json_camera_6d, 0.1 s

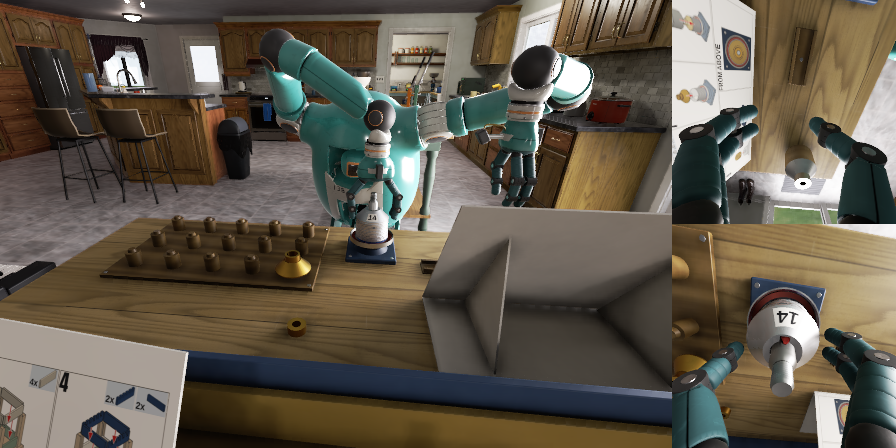R 96 -29 817, -1 91 41, 100 -3 9, 89, tips 0 -54 146, 12 52 147, -12 52 147. L 349 -63 661, -1 91 42, 1 -42 91, 57, tips 0 37 146, 12 -37 147, -12 -37 147. Base. Camera 423, 0 -91 -42
{"right": {"position": [0.096, -0.029, 0.817], "rotation": [-0.095, -0.411, 0.907, 0.995, -0.030, 0.090], "gripper": 0.089, "thumb": [0.000, -0.054, 0.146], "index": [0.012, 0.052, 0.147], "middle": [-0.012, 0.052, 0.147]}, "left": {"position": [0.349, -0.063, 0.661], "rotation": [-1.000, -0.015, 0.007, 0.013, -0.420, 0.908], "gripper": 0.057, "thumb": [0.000, 0.037, 0.146], "index": [0.012, -0.037, 0.147], "middle": [-0.012, -0.037, 0.147]}, "base": [0.000, 0.000, 0.000]}

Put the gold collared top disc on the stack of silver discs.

{"right": {"position": [0.097, -0.038, 0.786], "rotation": [-0.095, -0.411, 0.907, 0.995, -0.030, 0.091], "gripper": 0.091, "thumb": [0.000, -0.054, 0.146], "index": [0.012, 0.053, 0.147], "middle": [-0.012, 0.054, 0.147]}, "left": {"position": [0.349, -0.063, 0.661], "rotation": [-1.000, -0.015, 0.007, 0.013, -0.420, 0.908], "gripper": 0.057, "thumb": [0.000, 0.037, 0.146], "index": [0.012, -0.036, 0.147], "middle": [-0.012, -0.037, 0.147]}, "base": [0.000, 0.000, 0.000]}
